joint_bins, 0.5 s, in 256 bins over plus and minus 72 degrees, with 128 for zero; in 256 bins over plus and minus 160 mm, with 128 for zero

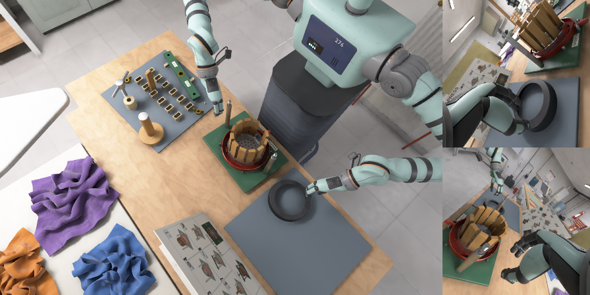R joints 89 63 -75 104 117 -58 9, 493 -90 204, 0 2 -100, 42 91 1, 32, tips 13 17 105, 20 61 106, 6 61 105. L joints -2 82 -5 130 72 -51 27, 401 325 92, 18 5 -98, -84 53 -12, 26, tips 12 -20 105, 20 -59 105, 5 -58 105. Torso joints 276. Base. Camera 800 266 952, -28 -28 -92, -77 64 4

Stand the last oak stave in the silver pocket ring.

137 146 112 141 90 130 201 102 128 128 128 128 128 128 128 128 128 128 128 128 128 128 128 128 84 128 128 128 128 128 128 128 128 128 127 128 128 128
